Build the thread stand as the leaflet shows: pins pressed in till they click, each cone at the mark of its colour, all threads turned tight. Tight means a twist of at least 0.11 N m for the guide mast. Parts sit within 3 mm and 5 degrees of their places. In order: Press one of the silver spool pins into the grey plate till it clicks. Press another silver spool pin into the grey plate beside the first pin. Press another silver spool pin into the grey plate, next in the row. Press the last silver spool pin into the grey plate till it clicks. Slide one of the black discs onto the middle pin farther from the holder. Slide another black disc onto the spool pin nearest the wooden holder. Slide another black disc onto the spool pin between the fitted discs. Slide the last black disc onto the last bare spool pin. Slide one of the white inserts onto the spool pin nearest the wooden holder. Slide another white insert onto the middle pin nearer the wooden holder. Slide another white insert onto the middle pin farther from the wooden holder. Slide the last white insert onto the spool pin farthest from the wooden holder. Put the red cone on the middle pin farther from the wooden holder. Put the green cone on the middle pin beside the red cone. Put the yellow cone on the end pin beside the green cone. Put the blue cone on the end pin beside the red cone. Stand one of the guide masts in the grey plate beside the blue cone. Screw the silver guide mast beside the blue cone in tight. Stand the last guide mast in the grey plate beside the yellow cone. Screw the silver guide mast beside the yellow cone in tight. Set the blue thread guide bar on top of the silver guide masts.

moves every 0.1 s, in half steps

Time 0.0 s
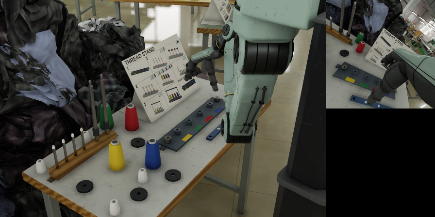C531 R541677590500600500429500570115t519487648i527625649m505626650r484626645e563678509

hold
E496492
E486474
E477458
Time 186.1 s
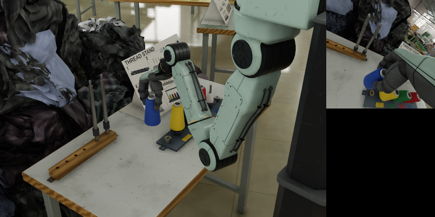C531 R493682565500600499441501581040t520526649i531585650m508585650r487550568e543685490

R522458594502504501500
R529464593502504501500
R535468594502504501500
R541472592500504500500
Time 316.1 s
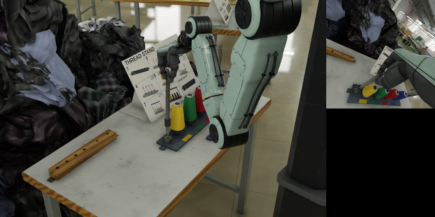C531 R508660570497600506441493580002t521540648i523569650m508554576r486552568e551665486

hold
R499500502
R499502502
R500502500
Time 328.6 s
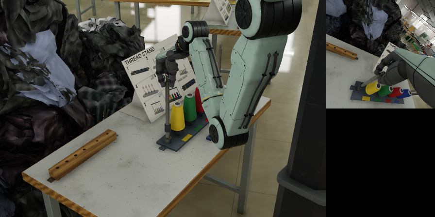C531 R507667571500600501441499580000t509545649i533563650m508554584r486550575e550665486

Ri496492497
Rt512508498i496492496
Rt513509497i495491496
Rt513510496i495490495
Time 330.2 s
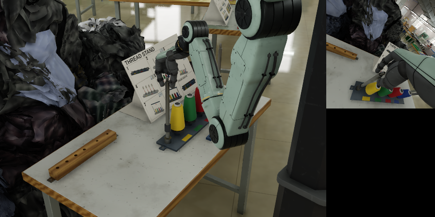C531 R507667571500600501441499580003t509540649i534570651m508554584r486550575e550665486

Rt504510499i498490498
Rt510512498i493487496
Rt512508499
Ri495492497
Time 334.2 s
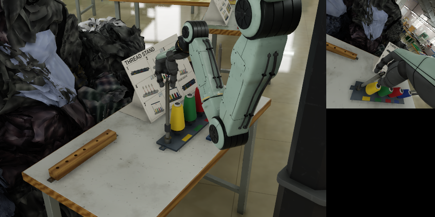C531 R507667571500600501441499580000t507542649i536566650m508554584r486550575e550665486

Rt510513498i493487496
Rt512508499i495491497
hold
Rt512508498i496492496
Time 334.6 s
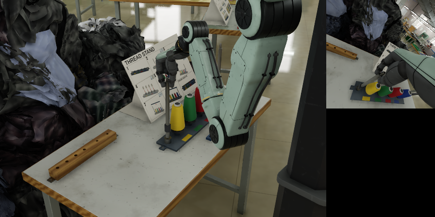C531 R507667571500600501441499580000t510544649i532564650m508554584r486550575e550665486

Rt512509498i495491496
Rt513510496i495490495
Rt513511496i495489495
Ri495488495
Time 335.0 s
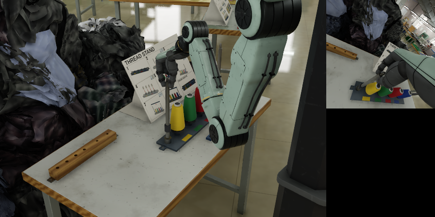C531 R507667571500600501441499580000t514541649i528567650m508554584r486550575e550665486

R500500500t512514496
Rt510515495
Rt504500500i498501500
Rt503497500i499504500
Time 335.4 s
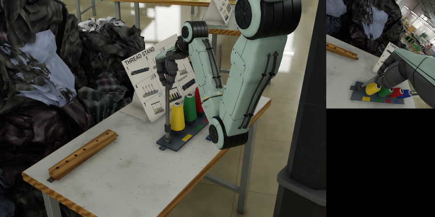C531 R507667571499600501441499580003t522540649i522569650m508554584r486550575e550665486

Rt502496500i499505500
Rt498497499i501503499
Rt491499499i507500499
Rt486503500i512496500
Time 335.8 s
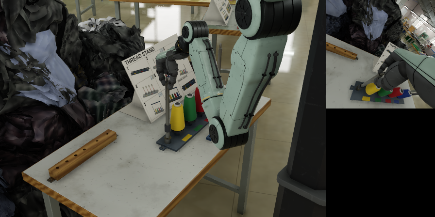C531 R507667571500600501441499580008t520536649i524573650m508554584r486550575e550665486

Rt486507500i513494500
Rt493508500i507493500
Rt502510499i499491498
Rt509512499i494487497
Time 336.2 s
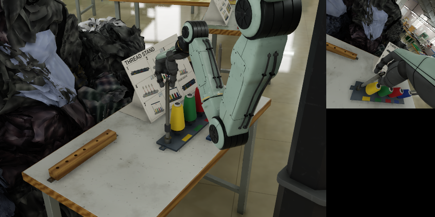C531 R507667571500600501441499580000t508544649i535565649m508554584r486550575e550665486

Rt510512498i493487496
Rt511508499i495492497
Rt511508498
Rt513508498i496492496
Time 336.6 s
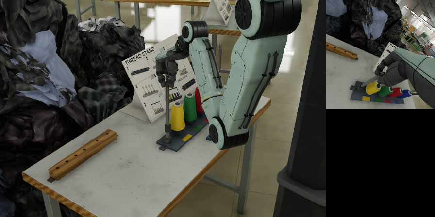C531 R507667571500600501441499580000t510544649i532563650m508554584r486550575e550665486

Rt513510497i495491496
Rt513511496i494491495
Rt513512496
Rt512514495i496488495
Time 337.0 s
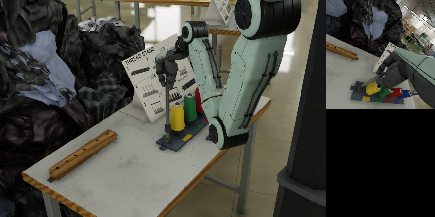C531 R507667571499600501441499580001t516540649i526567650m508554584r486550575e550665486

Rt510515495
hold
Rt501498500i499502500
Rt499494500i499505500
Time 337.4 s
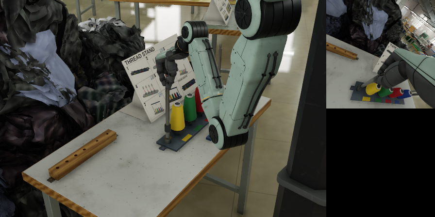C531 R507667571499600501441499580001t525541649i522569650m508554584r486550575e550665486

Rt498495500
Rt493497500i505502500
Rt488502500i511498500
Rt485506500i513494500
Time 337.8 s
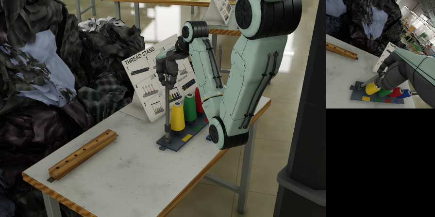C531 R507667571500600501441499581008t517536649i527573650m508554584r486550575e550665486

Rt489508500i509493500
Rt498509499i502492498
Rt507511499i496489497
Rt511512498i494487496
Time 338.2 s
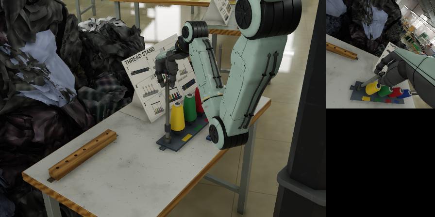C531 R507667571500600501441499581000t509545649i534563649m508554584r486550575e550665486

Rt512508499i495491498
Ri495492497
Rt512508498i495492496
R500502500t512510497i495491495
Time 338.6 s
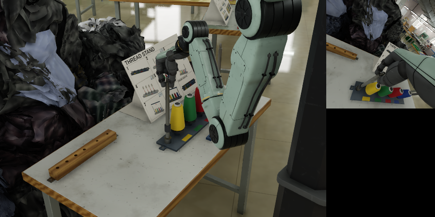C531 R507667571499600501441499580000t511543649i531564650m508554584r486550575e550665486

Rt513511496i495491495
Rt513512496i495490495
Rt513513495
Ri498487495
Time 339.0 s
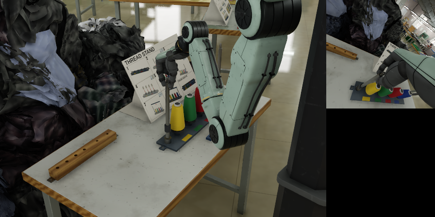C531 R507667571499600501441499580002t517540649i525568650m508554584r486550575e550665486

Rt509515495
Rt504500500i497501500
Rt503497500i498504500
Rt502496500i498505500
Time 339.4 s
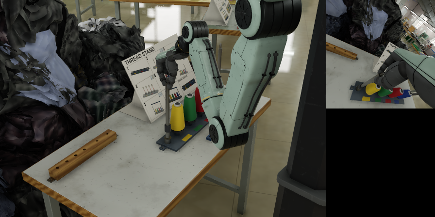C531 R507667571499600501441499580005t523538649i521571650m508554584r486550575e550665486

Rt497497500i502503500
R500500500t490500500i508500500
Rt486504500i513495500
Rt487507500i512493500
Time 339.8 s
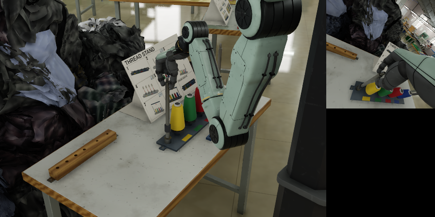C531 R507667571500600501441499580007t514537649i530572650m508554584r486550575e550665486

Rt495508499i506492499
Rt504511499i498490498
Rt510513498i494487496
Rt512509499i494491497
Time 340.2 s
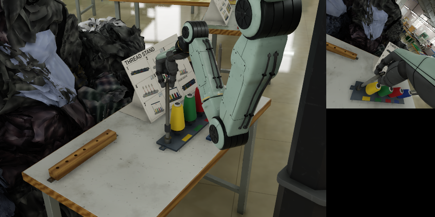C531 R507667571500600501441499580000t510545649i534562650m508554584r486550575e550665486

hold
Rt511508498i495492496
Rt512509497
Rt512510496i495491495
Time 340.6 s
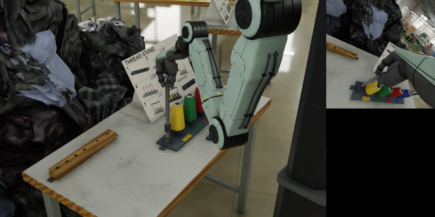C531 R507667571500600501441499580000t512543649i531565650m508554584r486550575e550665486

Rt513511496i495490495
R500500500t513512496i495489495
hold
Rt510515495
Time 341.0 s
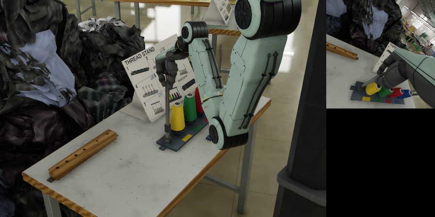C531 R507667571500600501441499580002t520540649i524568650m508554584r486550575e550665486

Rt504500499i498501500
Rt502498499i498503500
Rt501495500i498505500
Rt498496500i500503500
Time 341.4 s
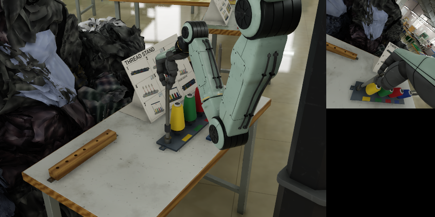C531 R507667571500600501441499580006t524538648i522572650m508554584r486550575e550665486

Rt492498500i506501500
Rt486503500i511497500
Rt486507500i513494500
Rt491508500i508493499
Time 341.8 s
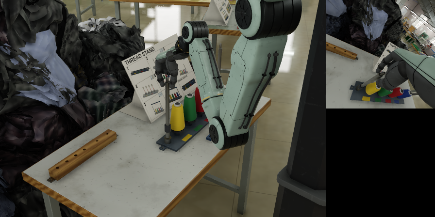C531 R507667571500600501441499581005t511538649i533570650m508554584r486550575e550665486

Rt500509500i501491499
Rt508512499i495488497
Rt511513498i493487496
Rt512508499i495492497
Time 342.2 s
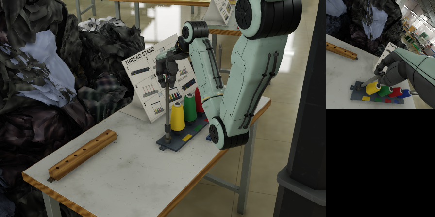C531 R507667571500600501441499581000t510545649i533562650m508554584r486550575e550665486

Rt512508498
Ri495492496
Rt513509497
Rt513511496i495491495
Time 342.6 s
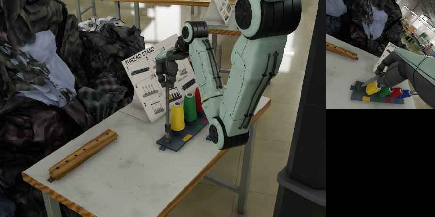C531 R507667571500600501441499580000t512542649i530565650m508554584r486550575e550665486

Rt513512496i495490495
Rt512513495
Rt511515495i497487495
hold
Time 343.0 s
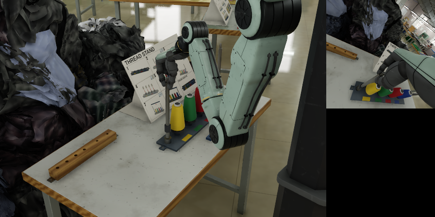C531 R507667571500600501441499580002t521540649i523568650m508554584r486550575e550665486

Rt503499500i498502500
Rt501496500i499504500
Rt500495500i500504500
Rt495497500i504503500
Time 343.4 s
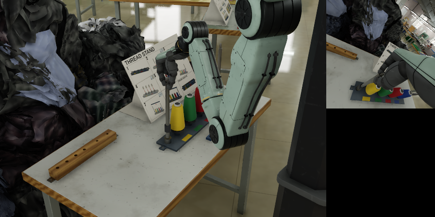C531 R507667571500600501441499580007t524537649i521572650m508554584r486550575e550665486

Rt489501500i510499500
R500502500t485505500i513495500
Rt488507500i511493500
Rt496509499i503492499
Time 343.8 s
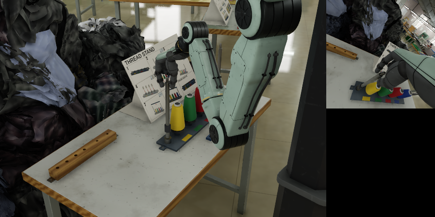C531 R507668571500600501441499580003t509540649i535569650m508554584r486550575e550665486

Rt505511499i496489497
Rt510513498i493487496
Rt512508499i495491497
hold
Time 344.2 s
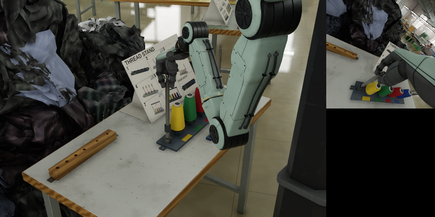C531 R507668571500600501441499580000t510545649i533563650m508554584r486550575e550665486

Rt512508498i495492496
Rt512509497
Rt513510496i495491495
Rt513511496i495490495
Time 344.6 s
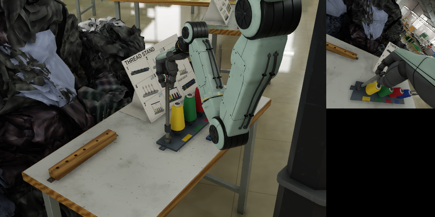C531 R507668571500600501441499580000t513542649i530565650m508554584r486550575e550665486

Rt512513496i495489495
Rt511514495i496488495
Rt510515495
Rt505500500i498500500
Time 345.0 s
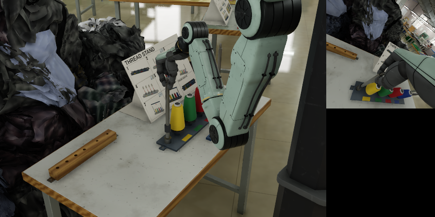C531 R507668571500600501441499580003t521540649i522569650m508554584r486550575e550665486

Rt503497500i499503500
Rt502496500i500504500
Rt498497500i501503500
Rt491499500i507501500
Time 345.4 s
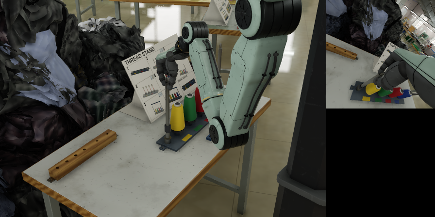C531 R507668571500600501441499580008t523536649i522573650m508554584r486550575e550665486

Rt486504500i512497500
Rt486507500i513493500
Rt493508499i507492499
Rt502510499i499490498
